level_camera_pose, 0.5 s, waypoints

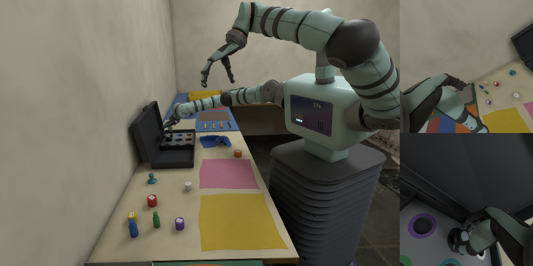R -222 506 1201, 0 100 0, -94 0 35, 33, tips 13 16 105, 18 61 105, 3 62 106. L 54 99 661, 0 100 0, 92 0 39, 81, tips 13 10 103, 18 -89 104, 3 -90 105. Base. Camera 548, -2 38 93, 100 4 0
R444626550500600500406500535033t500500500i500500500m500500500 L513525415500600500592500539081t500500500i500500500m500500500 B500500500

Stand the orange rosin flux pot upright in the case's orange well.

R445623550500600500406500535048t500492500i500510500m501509500
